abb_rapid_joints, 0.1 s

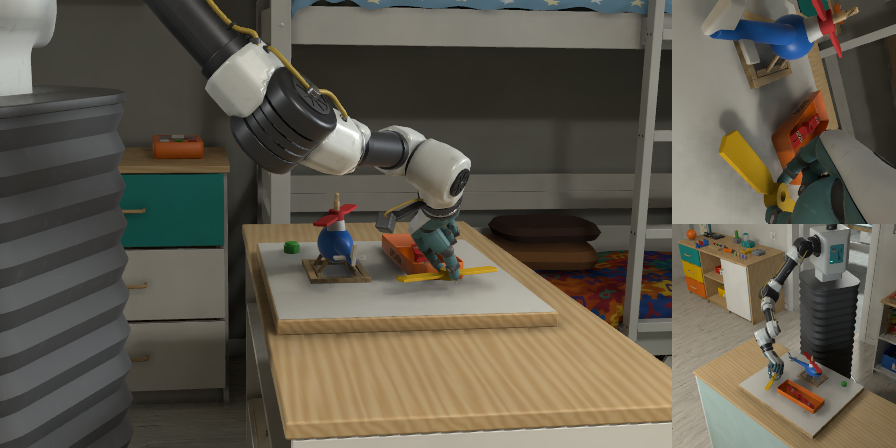R joints 0 43 78 66 -40 -75, 437 -520 58, 35 -34 -87, 71 71 0, 10, tips 15 29 124, 16 65 125, 6 44 69, -10 40 61, -21 39 55. Torso joints 453. Base. Camera -952 -856 419, 92 35 -20, 36 -93 2
MoveAbsJ [-0.3,43.3,78.3,65.9,-39.8,-75.1], vmax, fine, tool0;
g_MoveTo 10.0;
Set_thumb [14.9,29.1,123.8];
Set_index [15.7,64.6,124.8];
Set_middle [6.4,43.6,68.6];
Set_ring [-9.6,39.8,60.7];
Set_little [-20.7,39.5,54.8];
Set_torso [452.7];
Set_base [0.0,0.0,0.0];

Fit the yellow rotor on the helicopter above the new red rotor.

MoveAbsJ [-4.0,47.4,88.6,62.8,-41.7,-65.2], vmax, fine, tool0;
g_MoveTo 0.0;
Set_thumb [16.7,42.9,120.0];
Set_index [17.4,51.9,120.9];
Set_middle [6.4,43.6,65.6];
Set_ring [-9.6,39.8,57.7];
Set_little [-20.7,39.5,52.8];
Set_base [0.1,0.0,0.0];
